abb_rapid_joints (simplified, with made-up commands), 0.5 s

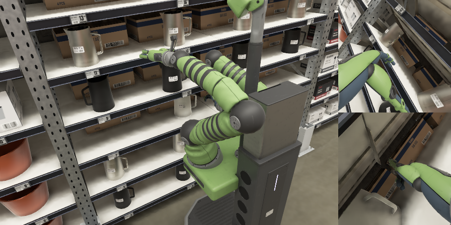R joints -29 67 -35 139 8 -99 100, 594 -158 878, 77 63 -12, 64 -77 0, 0, tips 74 112 92, 22 52 98, 5 52 104. L joints 13 -60 20 140 -19 17 101, 359 236 1378, 85 -49 -18, -50 -87 3, 118, tips 15 27 141, 23 -110 144, 6 -110 144. Torso joints 440. Camera -712 705 1732, 78 -36 -52, -46 -88 -8
T_ROB_R: MoveAbsJ [-28.8,66.7,-35.4,138.9,7.8,-99.3,100.4], v10, fine, tool0;
T_ROB_R: g_MoveTo 0.0;
T_ROB_R: Set_thumb [73.5,112.2,91.6];
T_ROB_R: Set_index [21.5,51.7,98.4];
T_ROB_R: Set_middle [5.3,52.5,104.0];
T_ROB_L: MoveAbsJ [13.2,-59.7,20.2,139.8,-18.6,17.0,101.0], v10, fine, tool0;
T_ROB_L: g_MoveTo 118.1;
T_ROB_L: Set_thumb [15.1,27.5,140.9];
T_ROB_L: Set_index [23.2,-110.2,143.8];
T_ROB_L: Set_middle [6.1,-110.3,143.7];
Set_torso [439.8];

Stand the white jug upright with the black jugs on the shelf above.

T_ROB_R: MoveAbsJ [-26.3,67.6,-37.1,137.8,0.7,-106.4,104.4], v40, fine, tool0;
T_ROB_R: Set_thumb [73.6,112.1,91.7];
T_ROB_R: Set_index [21.5,51.9,99.0];
T_ROB_R: Set_middle [5.3,52.3,104.6];
